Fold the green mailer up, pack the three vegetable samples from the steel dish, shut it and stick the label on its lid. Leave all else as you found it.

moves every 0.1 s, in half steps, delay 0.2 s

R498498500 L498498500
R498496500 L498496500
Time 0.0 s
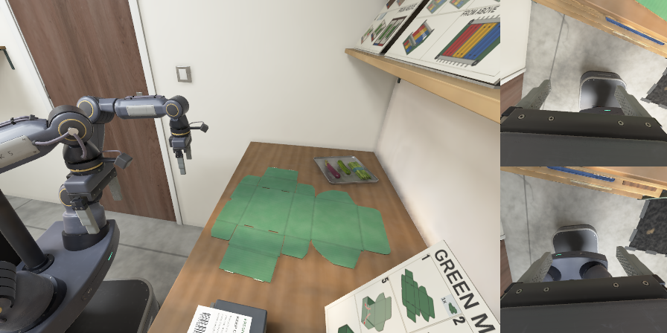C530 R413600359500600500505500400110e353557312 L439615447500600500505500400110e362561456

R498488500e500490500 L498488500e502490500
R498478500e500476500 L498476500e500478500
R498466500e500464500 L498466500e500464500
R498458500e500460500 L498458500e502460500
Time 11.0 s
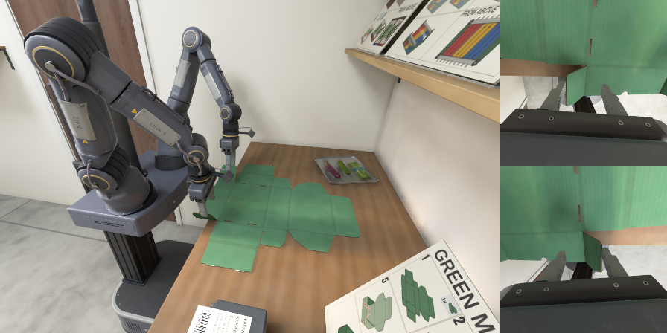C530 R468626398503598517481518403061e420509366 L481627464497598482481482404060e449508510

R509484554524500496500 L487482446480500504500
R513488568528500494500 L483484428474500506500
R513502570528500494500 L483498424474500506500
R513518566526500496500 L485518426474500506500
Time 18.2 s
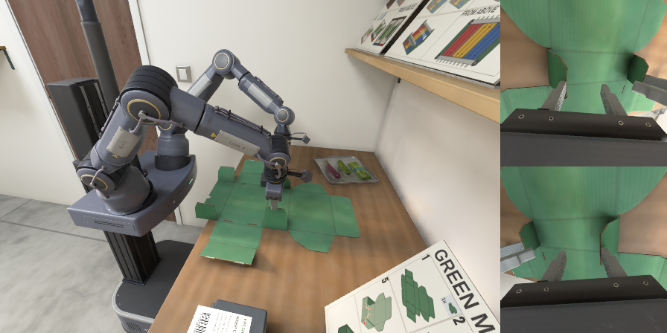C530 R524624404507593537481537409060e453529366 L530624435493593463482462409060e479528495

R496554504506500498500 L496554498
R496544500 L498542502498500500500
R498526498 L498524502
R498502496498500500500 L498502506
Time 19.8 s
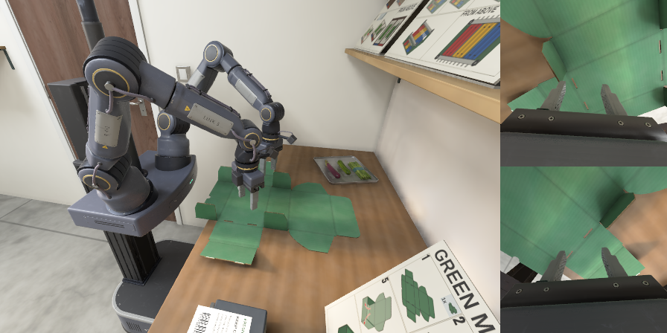C530 R498618395500600503561502421060e439517368 L518620443497600495432494427060e471520492

R374502532500402500500 L450540475504578496500
R374506534500402500500 L452550473502582498500
R394524529500420500500 L456556473500582500500
R424540523500444502500 L462550476500574500500
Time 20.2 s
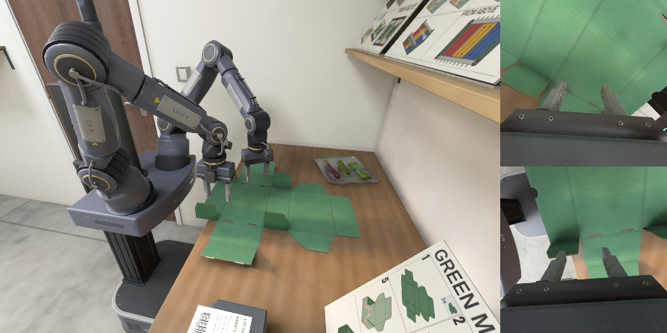C530 R473619401501600500598499482060e425511366 L508627438500600500403500477060e471520489

R458532515500470502500 L476532486500546500500
L488510494500518500500
R496500502
hold
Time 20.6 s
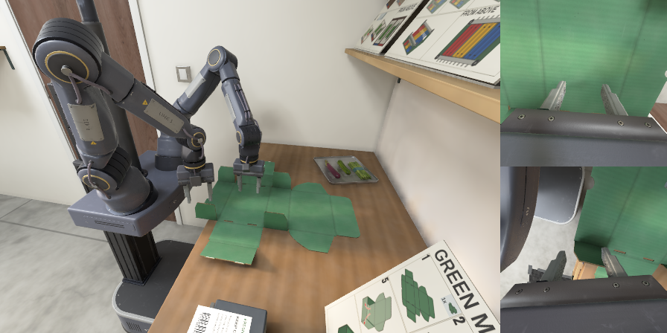C530 R460625405500600500598500517060e421510366 L502636434500600500402500520060e476524486

hold
hold
hold
L498498502
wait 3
R500514502 L498520500
R502530502 L498540500
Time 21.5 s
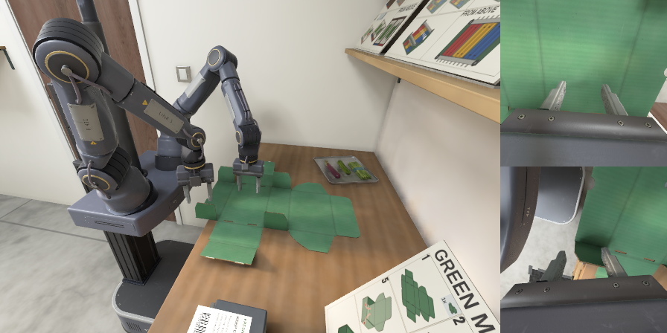C530 R459625405500600500599500517060e421510366 L501636434500600500402500520060e476524486

R502538500 L500540500
R502536502 L500526500
R506522500 L498518502
R514504498 L498522502
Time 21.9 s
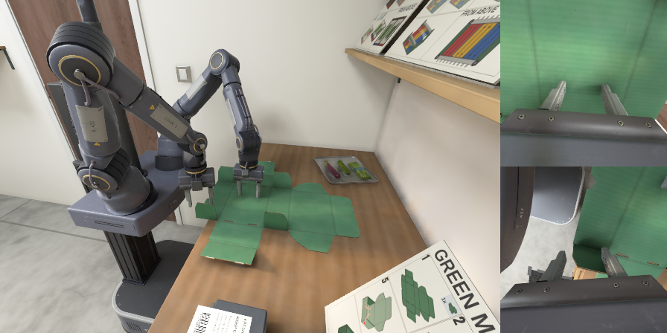C530 R460629405500600500599500517060e427511367 L501641434500600500402500520060e478527483

R520486496
R524474496
R528468494
R532468494
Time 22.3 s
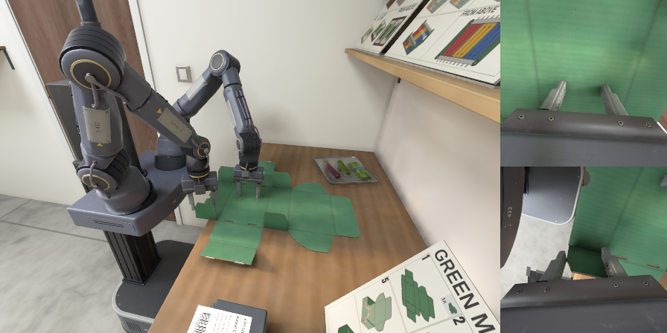C530 R462632404500600500599500517060e431513367 L501642434500600500402500520060e479528483

R540468493
R546470491
R554474489
R560480487
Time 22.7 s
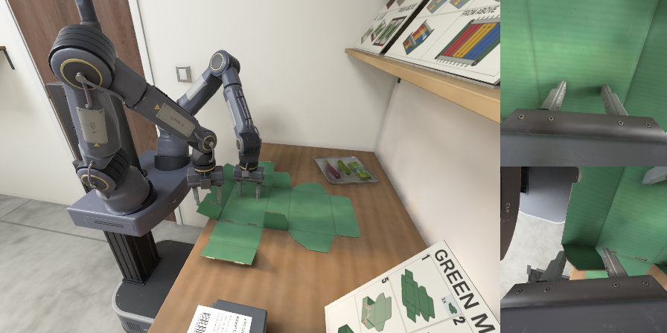C530 R468625403499600500599501516061e428512365 L501642433500600500402500520060e479528483

R568490487
R568500487e538522490
R570512485e544528491
R564520485
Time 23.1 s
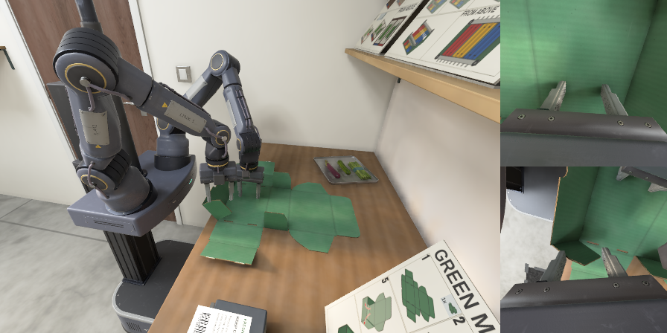C530 R479621401499600500599501516061e431514364 L501642433500600500402500520060e479528483

R544522489
R522518494
R506512498
R502510498
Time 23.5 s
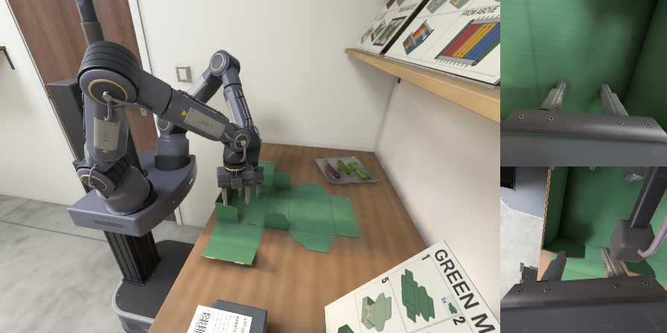C530 R492623399499600500599501517060e439519363 L501642433500600500402500520060e479528483

hold
hold
L490482504
L482440504
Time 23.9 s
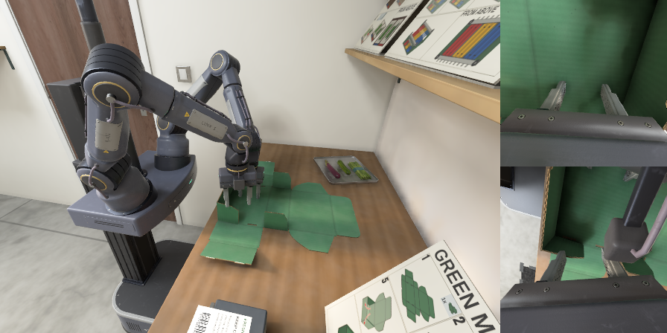C530 R492624398499600500599501517060e440520363 L501642433500600500402500520060e479528483

L480406502
L474398504
L464414508
L454432511
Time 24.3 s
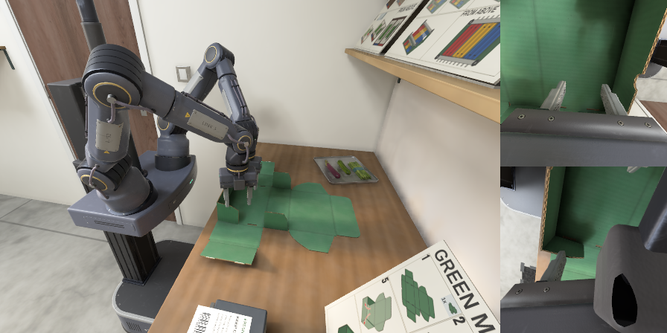C530 R492624398498600500599502516061e440520363 L498629434501600500402501520060e473522487

L450478511500500502500
L454524509500500504500
L472566504502500506500
L492588500502500508500
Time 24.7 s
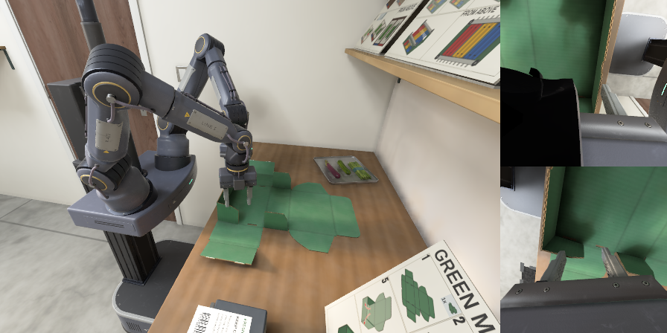C530 R492624398498600500599502516060e440520363 L489620436500600500402500520060e464515494

L504590500502500508500
L508576500500500506500
L506550500500500504500
R504504498500502496500 L502530500
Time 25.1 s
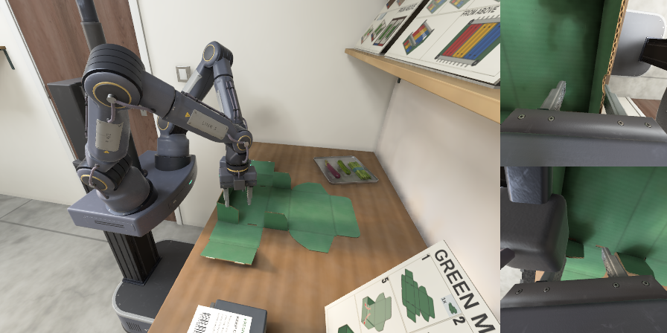C530 R493624398498600500599502516061e440520363 L488637436494600502402494520060e472521487

R516482494500516496500 L500520500
R534462488500534496500 L500522500
R570468481500550496500
R606488475500560498500
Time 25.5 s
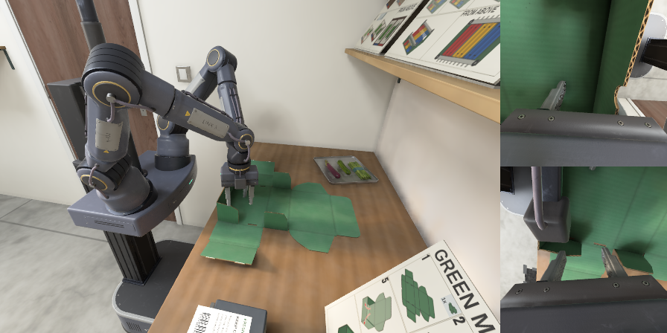C530 R495621398499600500600501509060e440520363 L488642436494600501402494520060e476525484

R624502472500566500500
R618508475500562500500
R596530481500550498500
R566550489500532498500
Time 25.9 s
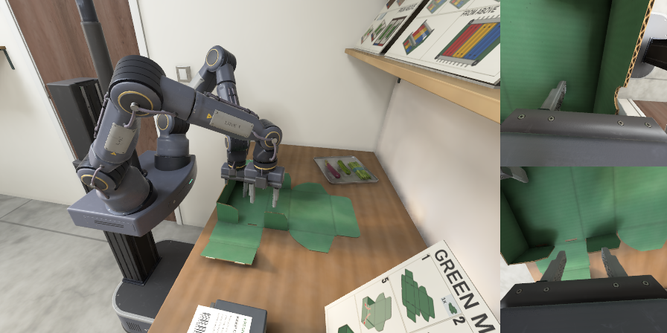C530 R516619392499600500594501465060e449525367 L488642436496600501402496520059e475524484

R532538496500516498500
R510514498
L498520500
R498500500
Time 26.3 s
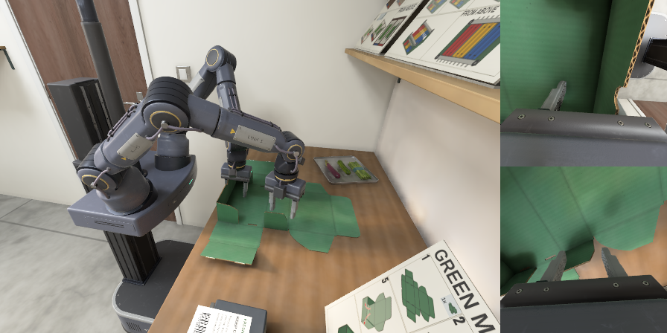C530 R528626390500600500584500446060e460535370 L488642436496600501402496519059e475524484

R498504500
R498524502
R494544504
R488536504
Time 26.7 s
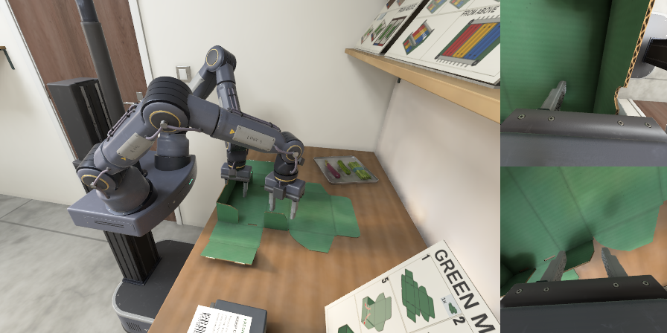C530 R528627390501600500585500447060e460534370 L488642436496600501402496519059e475524484

R484512504
R480486504
R476472506
R470468506
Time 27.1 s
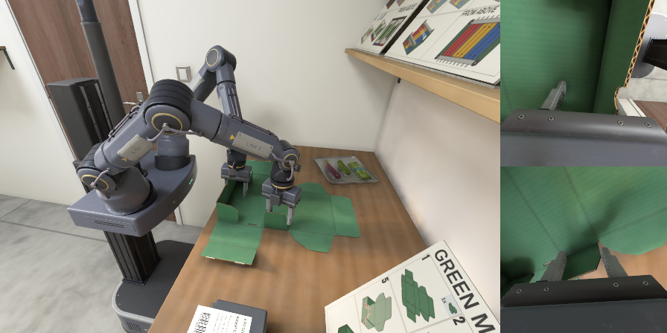C530 R526632391501600500585500447060e461536370 L488642436496600501402496519059e475524484

R466468506500500502500
R460470509
R452472511500498502500
R442476509500488502500
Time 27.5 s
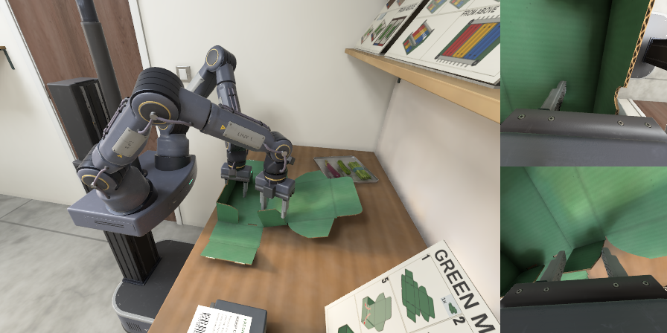C530 R520626392501600500585499447061e456530369 L488642436496600501402496519059e475524484

R436480507500474502500
R430490503500460504500
R428500503500454504500
R426512505500462504500
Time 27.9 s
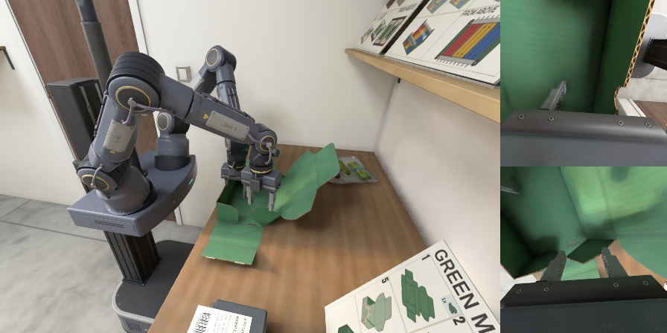C530 R510621393502600500591498458061e448523368 L488642436496600501402496519059e475524484

R432520509500476504500
R452522507500490502500
R472518504 L498514500
R484514502 L496482500500500502500
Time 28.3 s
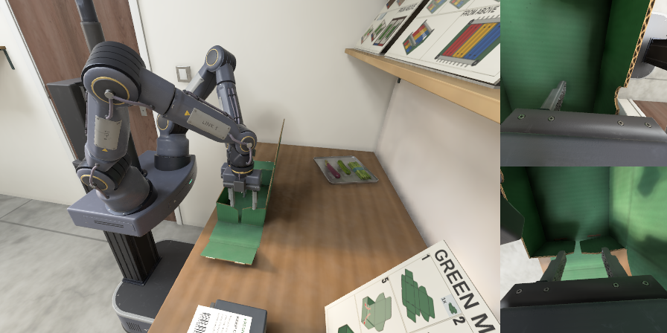C530 R496623395501600500598499480060e440519365 L488642436496600501402496519059e475524484

R486514502 L496440500500500498500
L494402500498500496500
L496394506498498496500
L504410526500484496500
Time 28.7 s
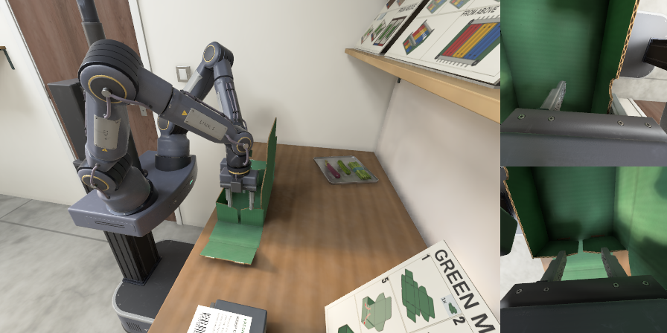C530 R495623395501600500598499480059e438518365 L488634436498600501402498519060e472521486

L517432554500466498500
L527462592500442500500
L535482618500424500500
L540492632500416500500
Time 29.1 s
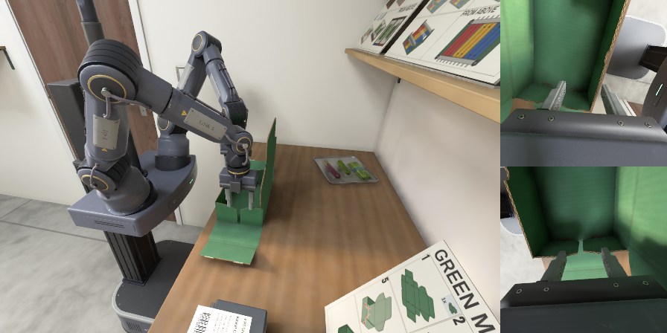C530 R494623395501600500598499480059e438518365 L490617444501600500400501503060e460513497

L542496631500416500500
L540506626500422502500
L537516614498430502500
L537532604496438504500
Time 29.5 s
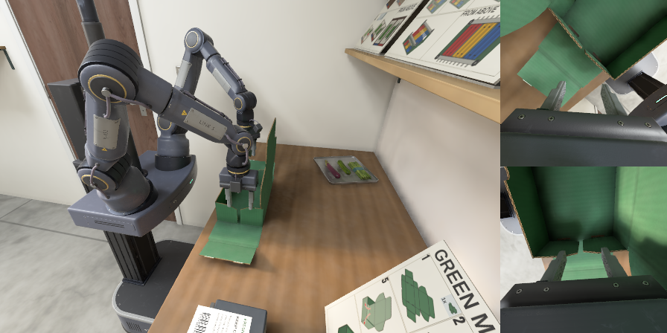C530 R494623395501600500598499480059e438518365 L499616471500600499416500446060e451509509

L537546592494446504500
L537554586492450504500
L537554582492452504500
L537556584492452504500
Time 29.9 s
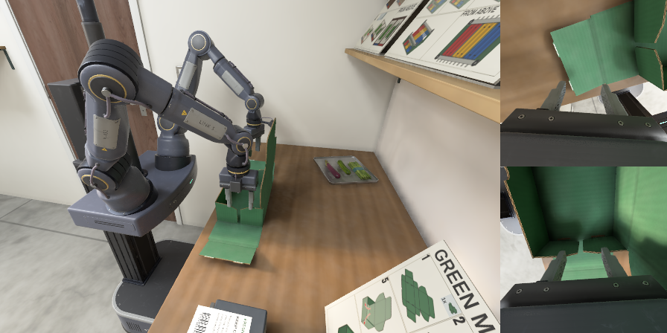C530 R494623395501600500598499480059e438518365 L507623492498600495448495415060e452511514

L533552578492456504500
L521532550496470502500
L506510518
hold
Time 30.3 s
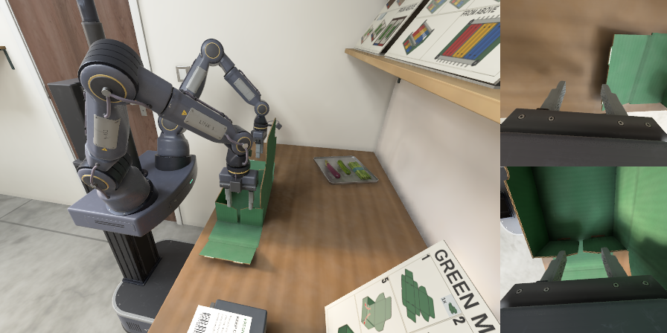C530 R494623395501600500598499480059e438518365 L514635509497599488479488403060e462518519

L498498498
L500502498
L500516494500502500500
L500530488
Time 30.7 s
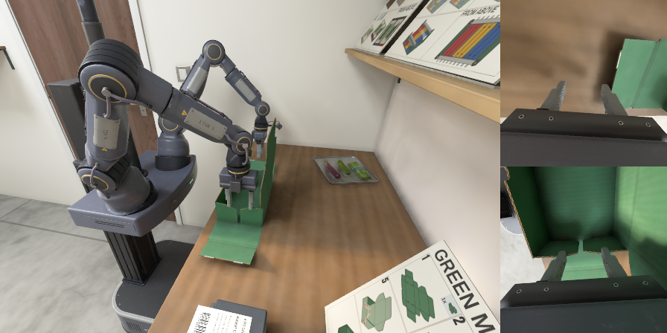C530 R494623395501600500598499480059e438518365 L515635510498599488481488403060e463519520

L498524480
L494510472496502500500
L492492472482502502500
L492480472466500506500
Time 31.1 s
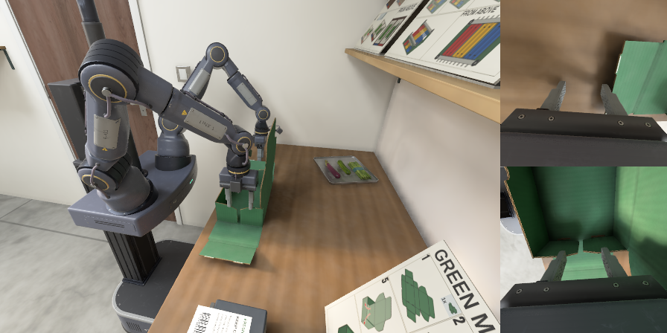C530 R494623395501600500598499480059e438518365 L515640507497599488480488403060e466521519

L490480462456500509500
L487484450456500509500
L485492442464500508500
L487492442474502506500
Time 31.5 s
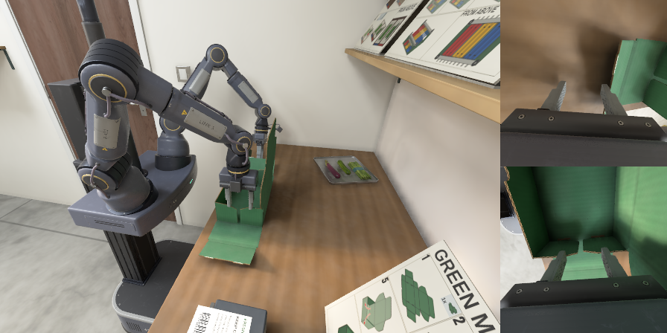C530 R494623395501600500598499480059e438518365 L514637501493593465481464409060e465523526

L487470442480502504500
L487446442482500502500
L485436434484500502500
L485442430484500504500
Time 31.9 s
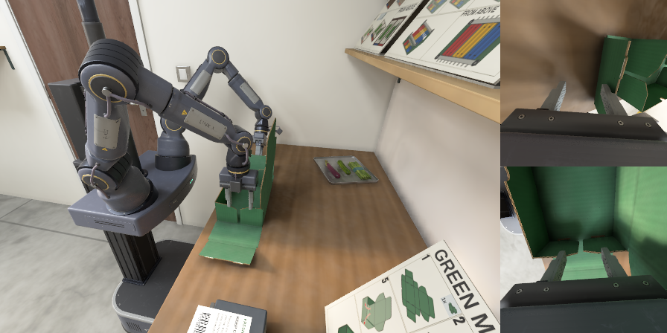C530 R494623395501600500598499480059e438518365 L511632489489585448482447417060e466526529

L485454426486500504500
L485464420488500502500
L487478418492498500500
L487490418
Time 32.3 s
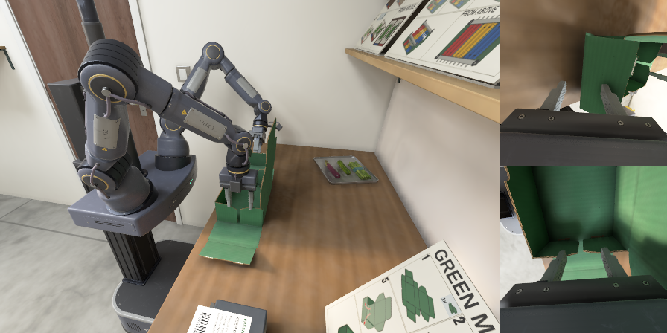C530 R494623395501600500598499480059e438518365 L508621474487579440483438423060e462522527

L485504418498500500500
L485518426502500500500
L487526440512500498500
L489526456524500496500
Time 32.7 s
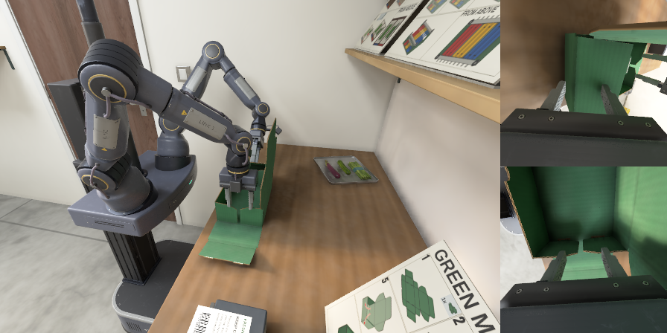C530 R494623395501600500598499480059e438518365 L506620457487577437484436425060e463521523

L494524476536500492500
L496522488544500489500
L498522494546498485500
L498528496548498481500
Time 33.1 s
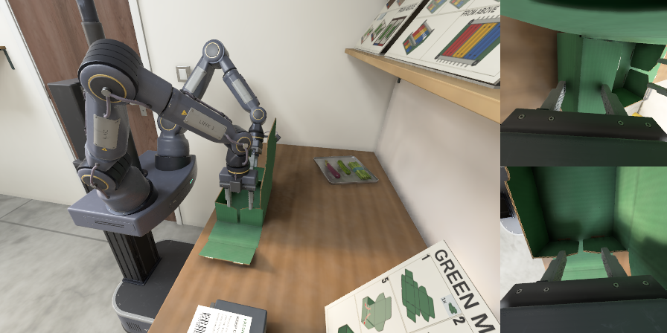C530 R494623395501600500598499480059e438518365 L504626450490588453482452414060e467520513

L498532498546498477500
L498532498540498475500
L498520498526498482500
hold
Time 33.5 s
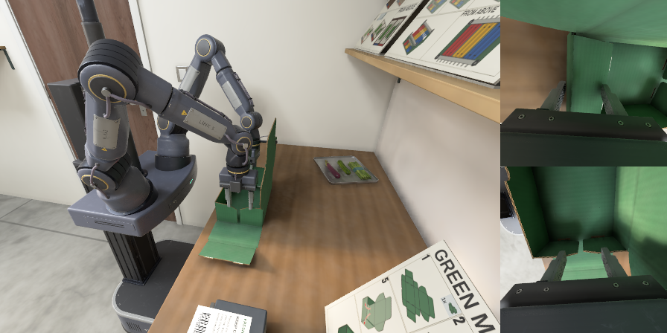C530 R494623395501600500598499480059e438518365 L504631449501598480479481404060e464515494

L498502502
hold
hold
hold
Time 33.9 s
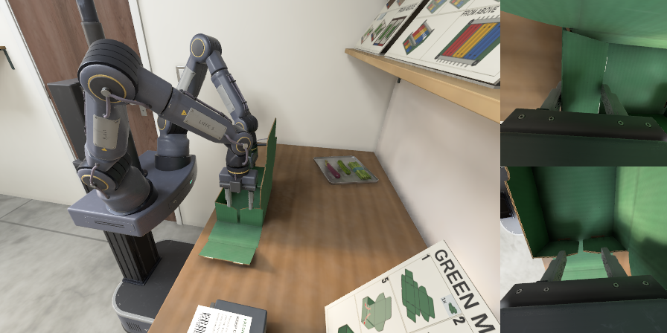C530 R494623395501600500598499480059e438518365 L504633449509599491479493402060e461514485

L502508506502500490490
L508516514506500480490
L510518516506500476460
L512516516504500476460
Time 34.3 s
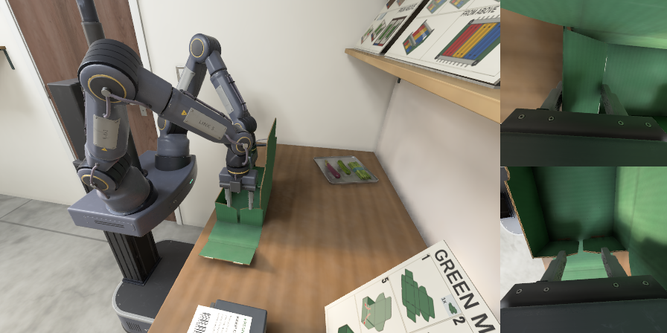C530 R494623395501600500598499480059e438518365 L505635449514599492479495402060e461513484

L512514518500498472460
L512512518496498472460
L508506516496500482500
hold
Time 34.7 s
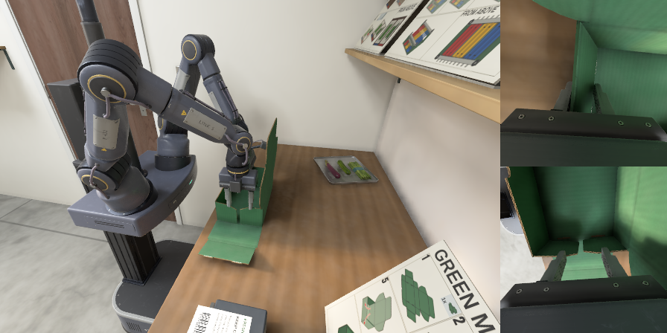C530 R494623395501600500598499480060e438518365 L507638452532595493479500402028e457513474

L502500500500500496500
hold
hold
hold
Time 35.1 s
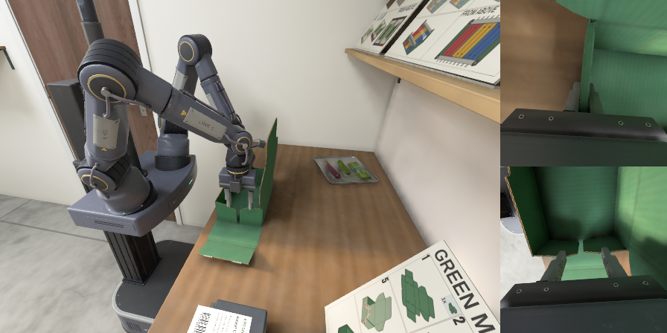C530 R494623395501600500598499480060e438518365 L508638454536593492479500402010e455513470

hold
L500508496
L500514498
L500520498
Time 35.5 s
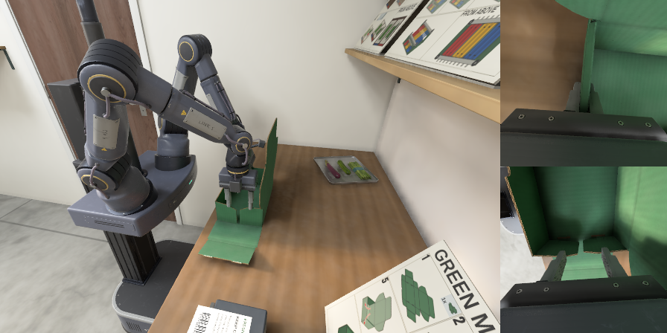C530 R494623395501600500598499480060e438518365 L508638454536593492479500402010e455513470

L500526498
L500532500
L500536500
L502534500
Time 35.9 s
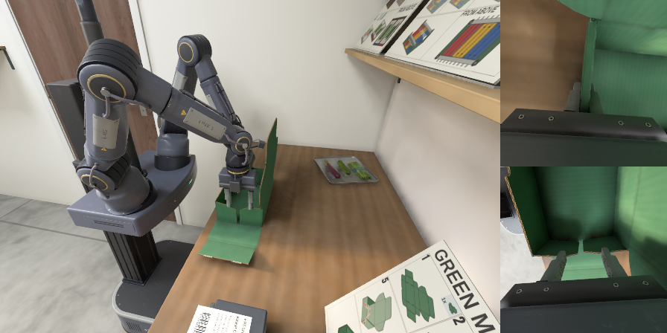C530 R494623395501600500598499480060e439518365 L508639454537593492479500402009e455514469

hold
L502530500
hold
hold
R488488496500508502500 L504518498500502496500
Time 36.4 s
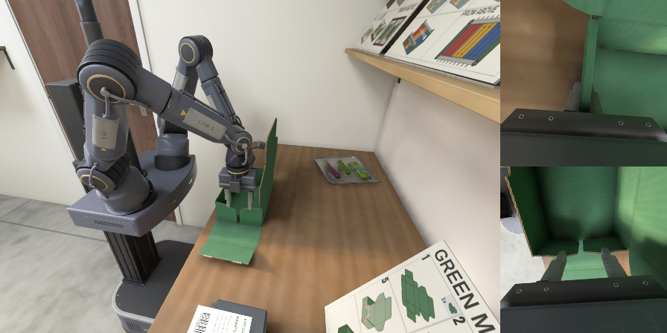C530 R494623395501600500598499480059e439518365 L508640454536593492479500402009e456514469

R478466490500520502500 L506508498
R474462466500542500500 L508506498498502496500
R471476440500562500500
R471490424500574500500
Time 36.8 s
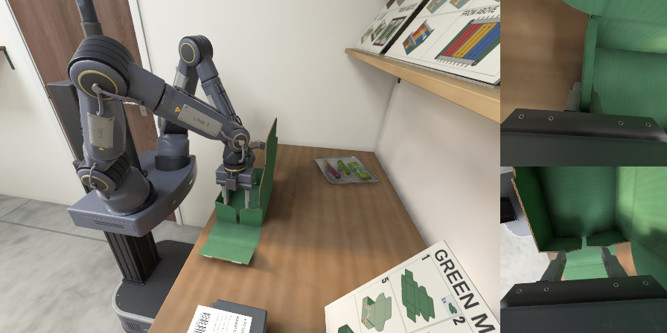C530 R491619393500600500596500471060e435516365 L508640454535593493478501403009e456514470

R471494424500574500500
R473504422502572502500
R475516420504570502500
R479532418506568502500
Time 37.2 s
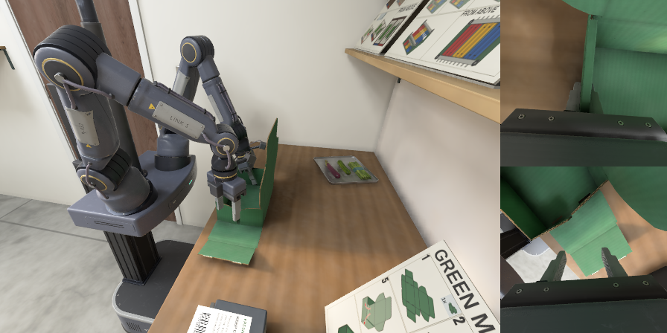C530 R485617378500600500568500426060e425512363 L508640454535593492477500403009e457514471

R481542416508566502500
R483550414508566502500
R485552414508566502500
R487550416508564502500
